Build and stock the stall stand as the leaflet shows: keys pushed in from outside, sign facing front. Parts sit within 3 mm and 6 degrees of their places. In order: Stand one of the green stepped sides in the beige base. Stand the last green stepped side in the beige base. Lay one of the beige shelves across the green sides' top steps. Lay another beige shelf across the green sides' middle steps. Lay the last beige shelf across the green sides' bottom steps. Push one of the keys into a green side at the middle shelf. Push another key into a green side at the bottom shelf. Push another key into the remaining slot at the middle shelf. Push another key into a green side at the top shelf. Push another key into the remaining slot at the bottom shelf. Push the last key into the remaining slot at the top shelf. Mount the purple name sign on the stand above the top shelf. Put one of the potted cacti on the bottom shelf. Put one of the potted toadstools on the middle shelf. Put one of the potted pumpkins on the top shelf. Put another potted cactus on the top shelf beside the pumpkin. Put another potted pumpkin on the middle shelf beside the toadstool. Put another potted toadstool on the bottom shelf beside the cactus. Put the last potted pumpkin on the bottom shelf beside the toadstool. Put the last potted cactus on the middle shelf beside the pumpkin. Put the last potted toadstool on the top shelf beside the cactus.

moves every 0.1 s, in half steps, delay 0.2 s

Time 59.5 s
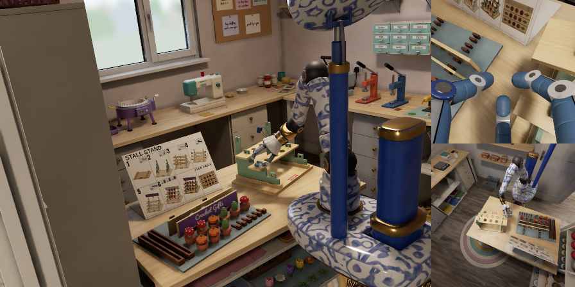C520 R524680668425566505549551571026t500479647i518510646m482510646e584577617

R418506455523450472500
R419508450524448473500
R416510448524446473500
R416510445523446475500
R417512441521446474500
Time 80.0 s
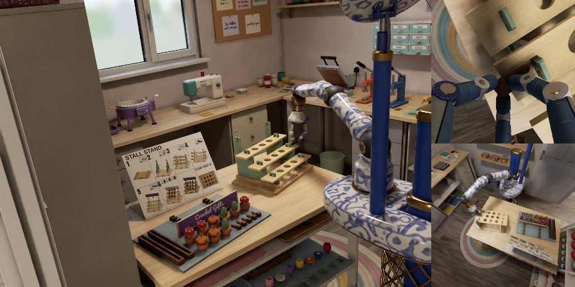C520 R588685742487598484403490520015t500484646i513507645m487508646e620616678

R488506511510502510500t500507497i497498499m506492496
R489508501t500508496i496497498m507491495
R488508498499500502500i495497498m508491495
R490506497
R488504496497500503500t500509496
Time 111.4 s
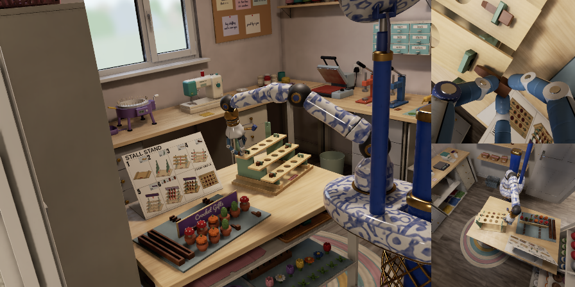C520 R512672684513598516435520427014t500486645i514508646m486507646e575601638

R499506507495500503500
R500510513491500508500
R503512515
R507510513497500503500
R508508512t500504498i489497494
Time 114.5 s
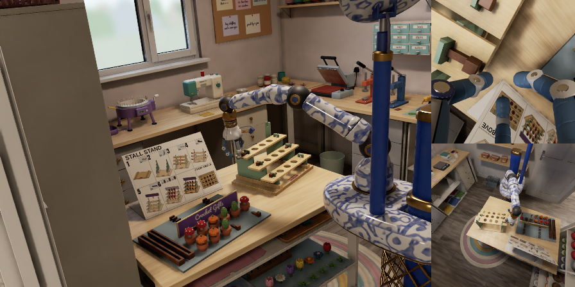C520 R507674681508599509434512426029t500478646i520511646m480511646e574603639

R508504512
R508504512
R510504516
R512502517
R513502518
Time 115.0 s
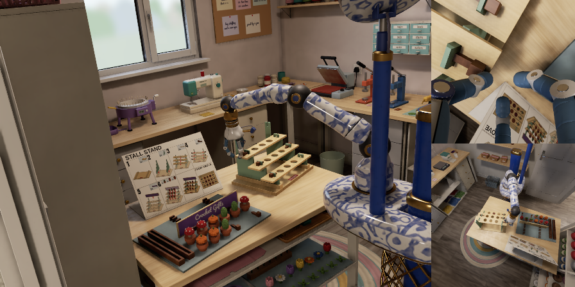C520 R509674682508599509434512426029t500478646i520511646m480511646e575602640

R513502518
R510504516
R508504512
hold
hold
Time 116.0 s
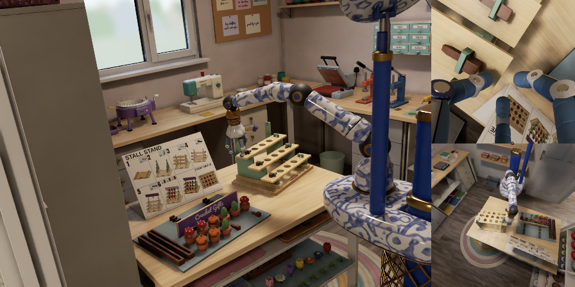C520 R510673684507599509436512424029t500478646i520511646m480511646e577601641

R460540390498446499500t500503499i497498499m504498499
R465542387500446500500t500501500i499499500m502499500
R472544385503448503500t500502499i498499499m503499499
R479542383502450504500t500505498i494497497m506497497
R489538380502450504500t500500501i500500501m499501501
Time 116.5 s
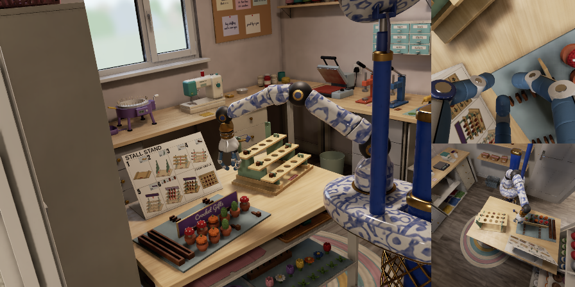C520 R499680657504599512474513404024t500480646i518510646m483510646e574597631

R494536380505450504500t500498501m498501501
R500536379506452505500
R504534380506452505500e491488431
R509534381507452503500e489492427
R513536382509452502500
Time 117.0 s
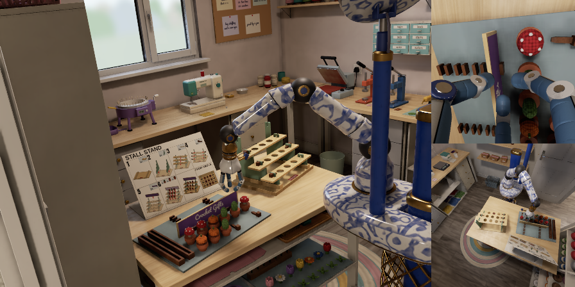C520 R497690624494598517518517403024t500480646i517510647m483510646e574591619

R515542383510454503500
R516548392512456502500
R512554422508468499500
R506554458504482501500
R503536487
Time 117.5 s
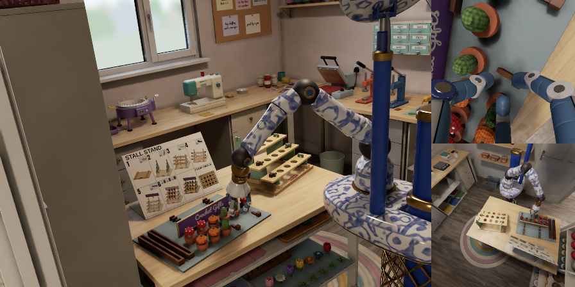C520 R500701593484596521556527421025t500479647i517510647m483510646e573589603

hold
hold
hold
hold
hold
hold
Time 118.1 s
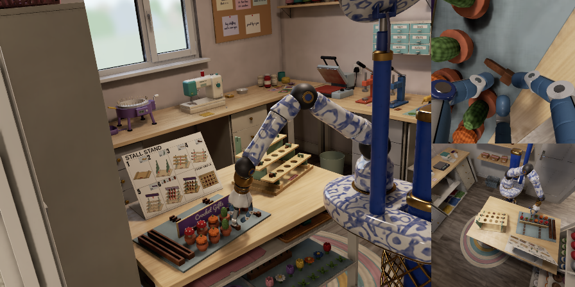C520 R500706590482596522559528424025t500479647i517510647m483510646e571592599

hold
R502500504
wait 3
R502518504501500498500
R502532504
R500534503
R500528503t500503500i497499500m502499500
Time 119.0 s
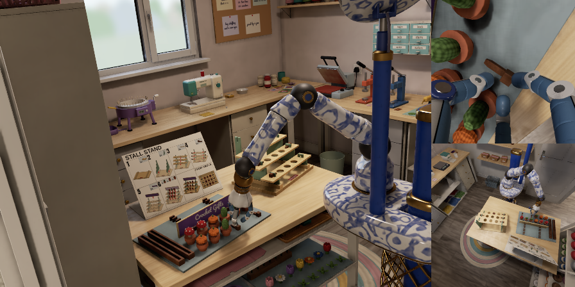C520 R500707590483596522559528424025t500479647i517510647m483510646e570592599

R500518503t500505500i495497500m504498500
R500510503
Rt500505500i496498500m504498500
Rt500501499i497499498m502499499
Rt500504498i493497496m506497497
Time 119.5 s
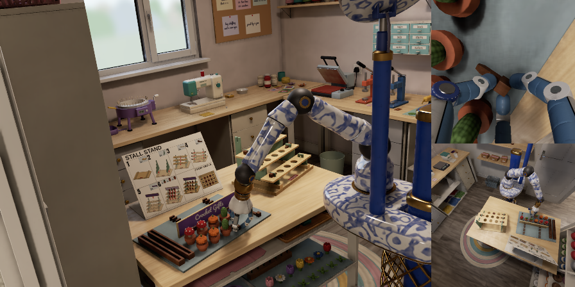C520 R500713590483596522559528424018t500483647i515508647m485509647e568596598

Rt500507496i489494494m510494494
R502498504i489494494m511494494
R507478511496506502500
R518458522492514504500m510496495
R540456545482534509500i490495495
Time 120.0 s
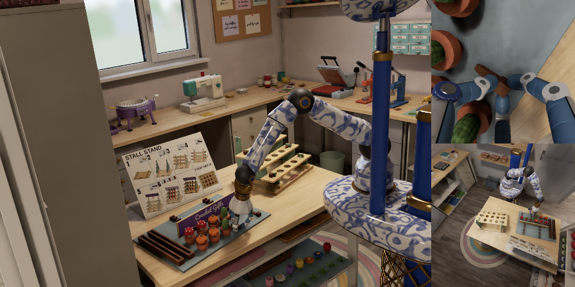C520 R500713590483596522559528424015t500485646i513507646m486507646e568595598

R558470568474552513500
R567484580471562517500
R567490580471566520500
R565494578472568519500
R564496580472568516500
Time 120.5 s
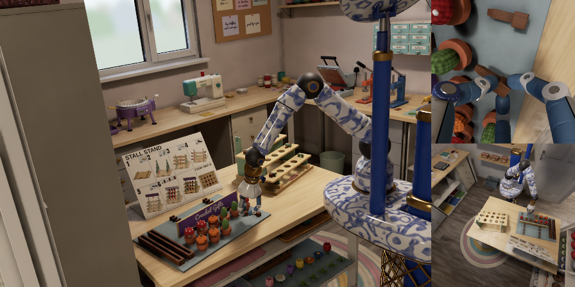C520 R511704602479597512527518405015t500485646i513507646m486508646e580583607

R562496579473568514500
R562494579473570511500
R561490580472572509500i489496495m510496495
R559486583473572504500
R556484586473572501500
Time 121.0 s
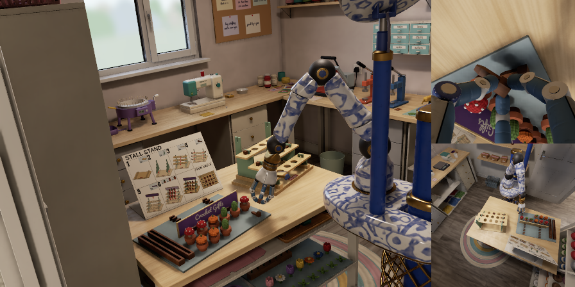C520 R526702620469595506470496405015t500485646i513507646m486508646e593575617

R555480591473572499500
R553478597474572494500
R552476598473570491500
R552474598472570490500e520494501
R555472601472570490500
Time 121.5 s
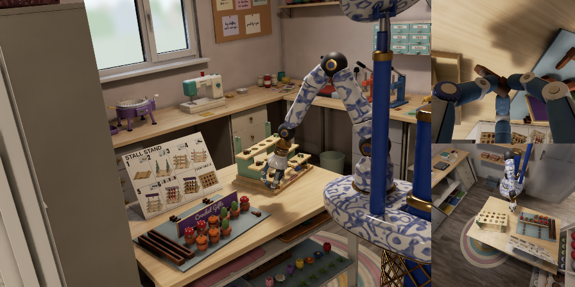C520 R542697644470595503415475454014t500485645i513507646m486508646e608572630

R555472601473570489500
R556474599473570489500
R554474598473570489500
R554476598474570487500i489497495m511496495
R557482598477570487500
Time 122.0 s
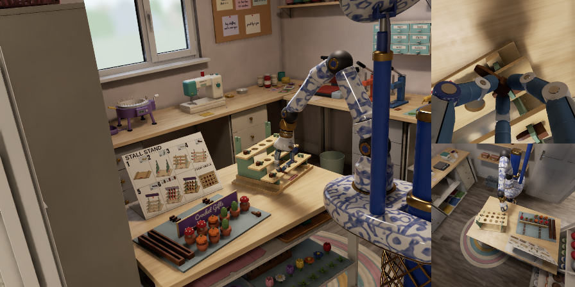C520 R556689669479598495404480521014t500485645i513507646m486508646e613572635

R557488598480572486500
R559494596483574486500
R560500592486574486500
R559508589487574484500
R560514587489576486500
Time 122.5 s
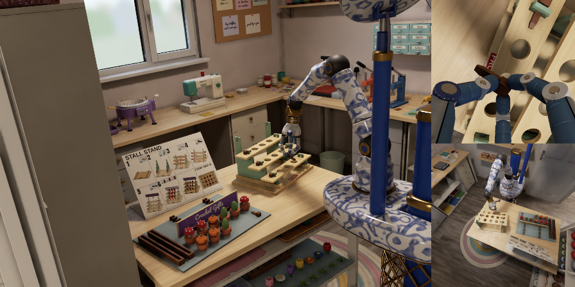C520 R572683694484598487438500578014t500486645i513507646m486508646e613578645

R562518586490576487500
R563518584492576488500
R561518580490576490500
R561518577490576490500
R557520572489574488500
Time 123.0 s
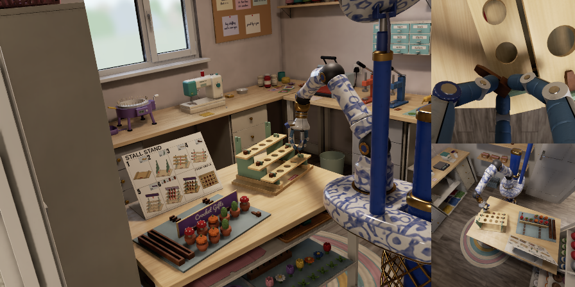C520 R588686716487598486504514599014t500486645i513507646m486508646e612588657

R550524566488570490500
R524536540492550494500
R502542517495526496500
R493528505498510499500
R496514505
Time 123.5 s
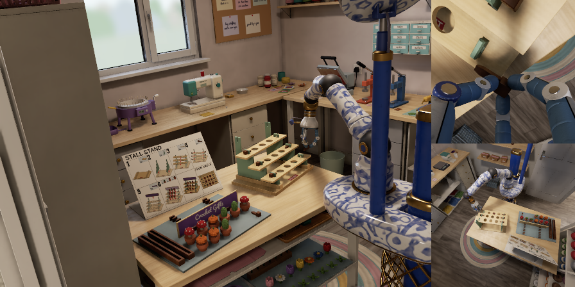C520 R601692731486598484561521576014t500486645i513507646m486508646e614602669

hold
hold
Rt500505498i488497494m512496494
hold
hold
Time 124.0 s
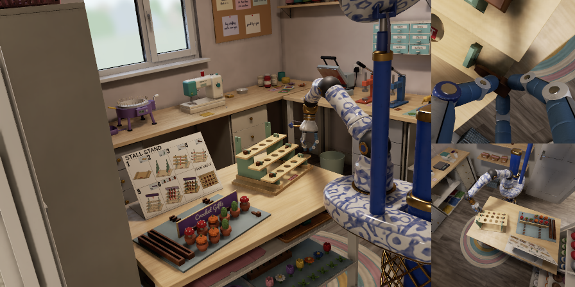C520 R600695731486598485565521573014t500486645i513507646m486508646e613604670

R499504507
hold
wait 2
R497508507510498503500
R492512509519498505500
R492512504515500504500
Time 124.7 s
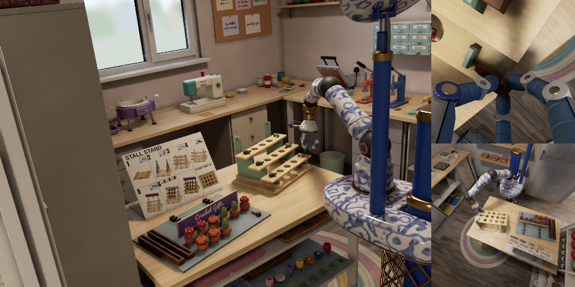C520 R600695732486598485565520574014t500486645i513507646m486508646e613604670

R491510498506500502500
R491510495
R491506495499500502500
R491504495
R493504497497500503500t500503499i491498496m509497496
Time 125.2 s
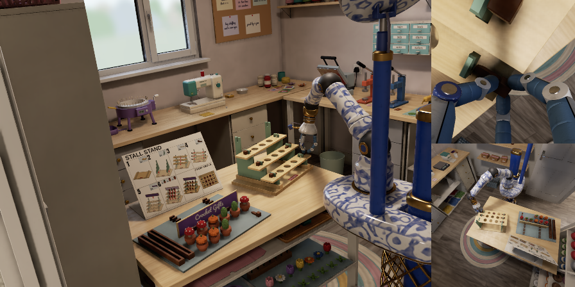C520 R598697731483598494564516576014t500486645i513507646m486508646e613599667

Rt500501500i497499499m503499499
Rt500499500i501500500m499500500
R499504504t500499500i501501500m499501500
Rt500498500i501501500m499501500
hold
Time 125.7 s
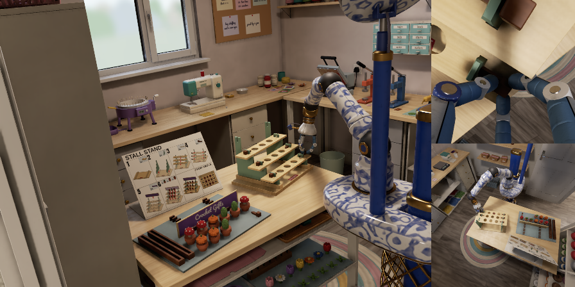C520 R596697730482598493563517575017t500485646i515508647m485509646e613598666

Rt500498500i501501500m499501500
Rt500497500i503502500m497502500
hold
Rt500497500i503502500m498501500
Rt500497500
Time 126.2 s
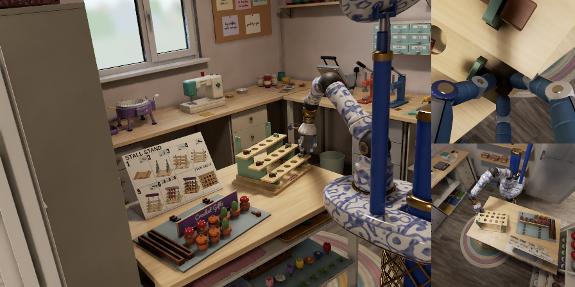C520 R596697729482598493563517575022t500482646i517509647m483510646e613598666

Rm499500500
R501502506
R501490506
R502480507500500497500
R514480521497502487500t500499501
R527488537495504478500
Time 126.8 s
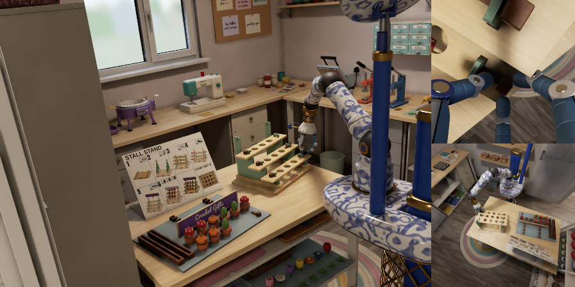C520 R596695730482598493563517575028t500478646i519511647m481511646e613598666

R533502545495504483500
R531512541
R523520529
R507526516
R501520508
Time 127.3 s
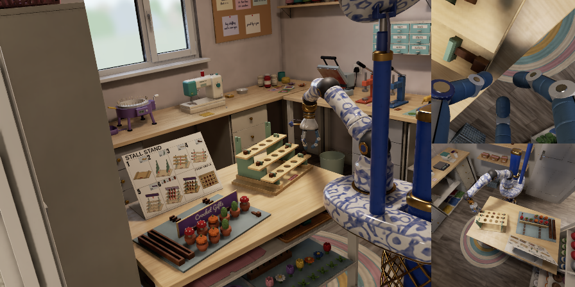C520 R603694737492599490567512573029t500477647i519511647m481511646e612604670

hold
hold
hold
R496504502501498498500
R491504498
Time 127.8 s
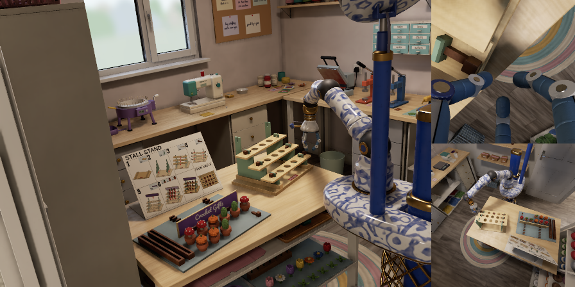C520 R604697738492599491567512574029t500477647i519511647m481511646e613607672

R487502494
R486502491
R486504491
R488504490
R488504490
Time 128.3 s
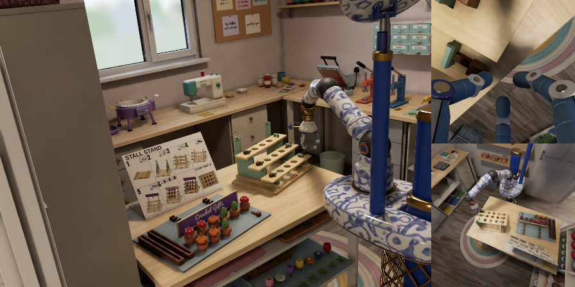C520 R601697735493599491566511574029t500477647i519511647m481511646e611605670

R488504490
R488502493
R491504495
hold
hold
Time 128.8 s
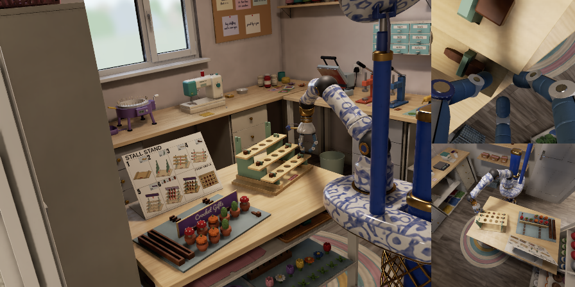C520 R598697732493599491566511574029t500477647i519511647m481511646e609602667

hold
hold
R507482503
R513460497502500501500t500499500
R495450462503500503500
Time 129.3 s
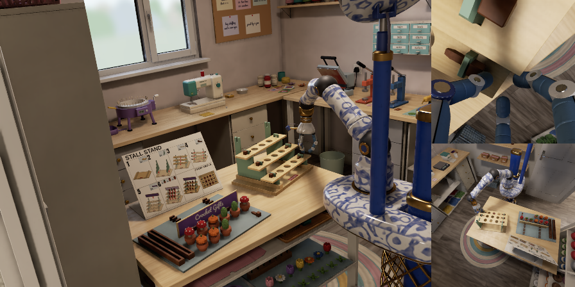C520 R598697731493599491566511574028t500478647i519511647m481511646e609602667

R468452422504500501500t500502500i499499500m502499500
R451458399506500499500t500504499i496498499m503498499
R447466390504498498500t500502500i499499500m501499500
R446474389504496498500t500503499i497498499m503499499
R446476389506496499500t500499500i501501500m500500501
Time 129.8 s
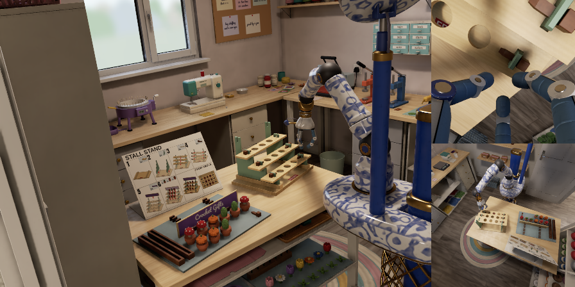C520 R592684714492600496566508575024t500480646i517510646m482510646e608585653

R446476389507494501500
R446478389508494499500
R443482389510494500500
R441488388510494500500
R441494388510492500500
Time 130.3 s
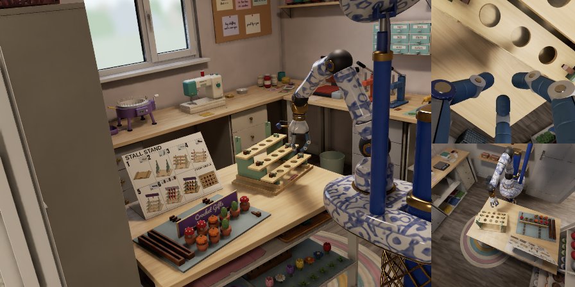C520 R579678687492600503563502578025t500479646i517510646m483510647e611570627

R439502391511492499500
R436510394511492499500
R432518396510490500500
R428528401509490502500
R427536405509490502500
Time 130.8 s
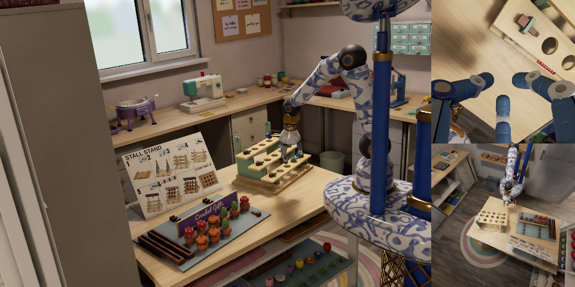C520 R561676655492598515557492582025t500479646i518510646m482510647e617564610

R424544410509490502500
R421548413506488502500e424524457
R420554417505488504500
R422560422503488505500
R424566426501488506500
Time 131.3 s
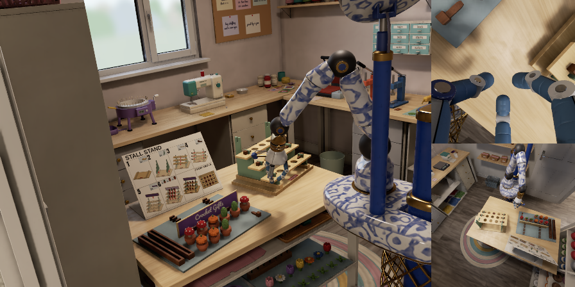C520 R541687629489597523548485586025t500479646i518510646m483510647e606567603

R430570433499488504500
R450568454497492503500
R472562477497494503500
R489538494
hold
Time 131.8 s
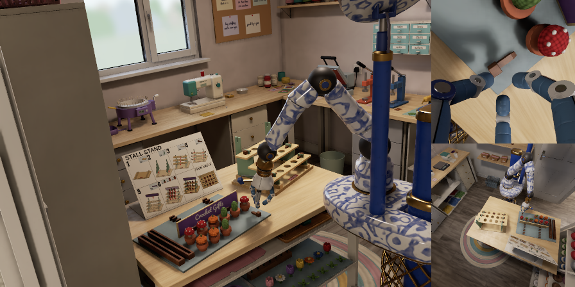C520 R524703612485596522541485590025t500479646i518510646m483510647e586578593

R501504506
hold
R501506506
R501516508499500502500
R501528511
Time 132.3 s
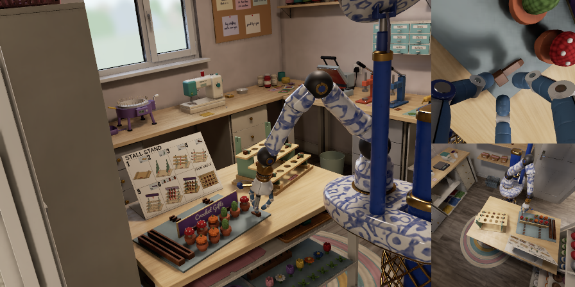C520 R523707611483596522540486591025t500479646i518510646m483510647e583581592

R500532510499498502500
R501528506t500502500i498499500m503498499
R502520504499500502500t500504500i497498500m505497499
R502512504t500504500i497498500m505497500
Rt500504500i496498500
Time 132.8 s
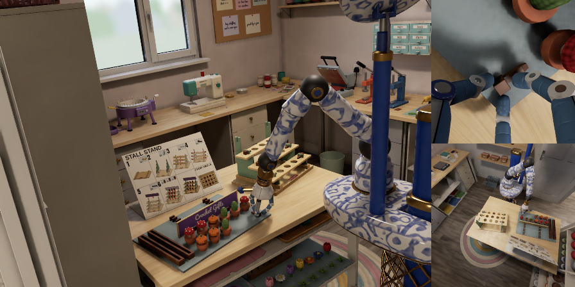C520 R523712612482596521539487591025t500479646i518510646m483510647e579584592

Rt500499500i496498500m499501500
Rt500502499i498499499m503498498
Rt500505497i495497497m507495496
R502498504t500507497m508495496
R508478512
R520456526498498499500
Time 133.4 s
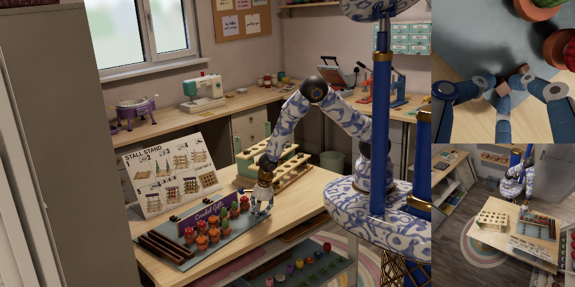C520 R523713613482596521540488591017t500482646i513508646m487508646e578584592

R546454555495498496500m506495497
R568466581493498492500i495497497m507494496
R580476595492496491500t500507498i494496497m508493496
R583480598492496491500t500507497i493496496m509493495
R586482598493498492500t500508496
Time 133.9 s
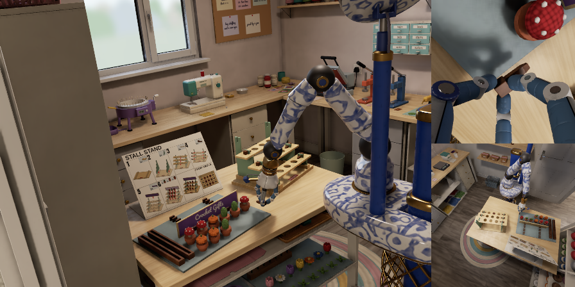C520 R532704622484597519538489592015t500483646i513508645m487508646e588576602

R587484596495498491500t500508496i493496496m509493494
R588482594495496491500m509492494
R589480593495496493500
R593478588494498495500
R596476585494498495500
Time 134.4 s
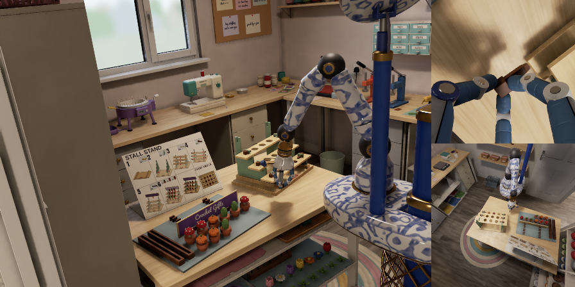C520 R555699646490599513534491594014t500483646i512507645m488508646e602570619

R598476582495496496500
R601474576497496497500
R604474571498496499500
R608474567498496499500
R609472562500496500500
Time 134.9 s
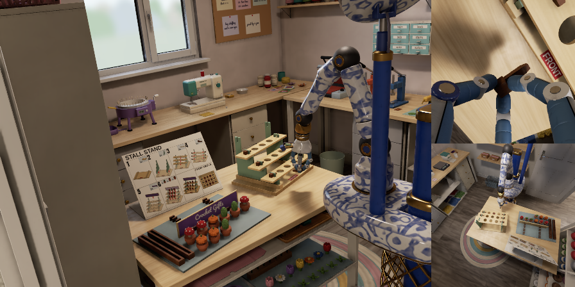C520 R577693665492599508532494595014t500483646i512507645m488508646e618567625

R611472556500496500500
R614470553500496500500
R614470553502496501500
R612468549504496501500
R613464548504496501500
